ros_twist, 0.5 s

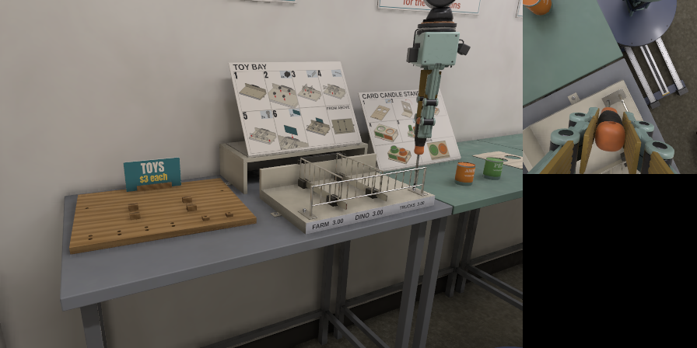R 347 -334 215, -1 0 -100, 56 83 0, 31. Base. Camera 1182 393 411, -41 -86 -31, -90 43 0

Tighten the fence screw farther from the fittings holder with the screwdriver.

twist: {linear: {x: -0.006, y: -0.001, z: 0.005}, angular: {x: -0.01, y: -0.01, z: 1.31}}
gripper: {position: 0.022}
cmd_vel: {linear: {x: 0.000, y: 0.000}, angular: {z: 0.000}}
